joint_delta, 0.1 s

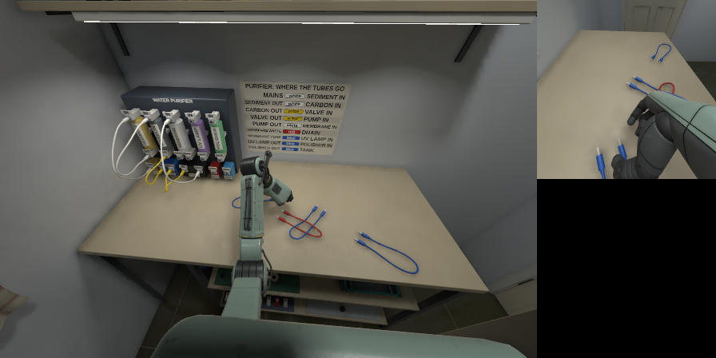R joints 85 37 89 -29 -112 115, 36 -664 55, 12 -52 -85, -87 35 -34, 42, tips 20 14 142, 19 98 143, 8 53 89, -13 48 80. Torso joints 504. Base. Head -86 43. Camera 36 -83 690, 5 -73 -68, -100 -7 0

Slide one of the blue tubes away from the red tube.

R520483509412506459501t500500500m500500500r500500500 B500500500
